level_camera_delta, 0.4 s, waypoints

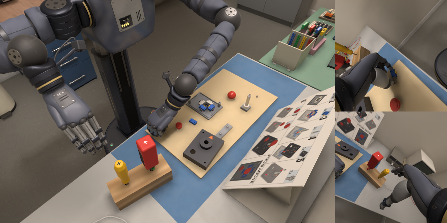R -222 473 342, 0 100 0, 70 0 -71, 96, tips 15 -12 123, 21 106 124, 4 106 125, -13 107 122, -28 104 102. L -65 712 504, 0 100 -1, 87 1 49, 12, tips 15 -29 124, 15 -68 126, 6 -43 73, -10 -40 65, -21 -39 59. Base. Camera 1585, -4 77 64, 100 5 0

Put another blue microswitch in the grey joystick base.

R500500500 L504485502500496500488t502479493i504523492m500500495r500500496l501499495 B500500500
